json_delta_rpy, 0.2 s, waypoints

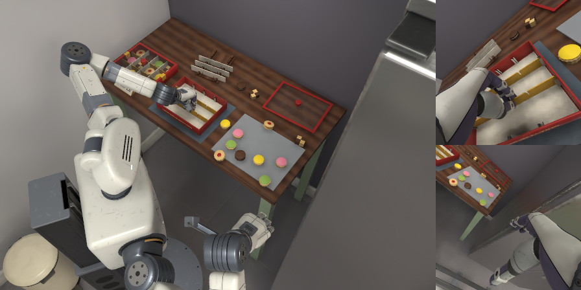R 320 -230 336, 0 0 -100, 82 57 0, 96, tips 15 -12 123, 21 106 124, 4 106 125, -13 107 122, -28 104 102. L 363 457 41, 5 3 -100, -82 -57 -6, 0, tips 15 -41 124, 24 -53 126, 6 -54 125, -10 -43 56, -22 -42 51. Base. Camera 166 -507 1238, 17 52 -83, 94 -33 -1

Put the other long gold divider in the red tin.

{"right": {"position": {"x": 0.0, "y": -0.1, "z": 0.0}}, "left": {"position": {"x": 0.0, "y": -1.0, "z": -6.0}, "thumb": {"thumb_x": 2.7, "thumb_y": -12.0, "thumb_z": -4.0}, "index": {"index_x": -1.3, "index_y": 6.8, "index_z": -2.6}, "middle": {"middle_x": -0.4, "middle_y": 4.6, "middle_z": -2.1}, "ring": {"ring_x": -0.1, "ring_y": -0.3, "ring_z": -0.2}, "little": {"little_x": 0.7, "little_y": 0.9, "little_z": 0.6}}, "base": {"forward": -0.1, "left": 0.1, "turn_left": 0.0}}
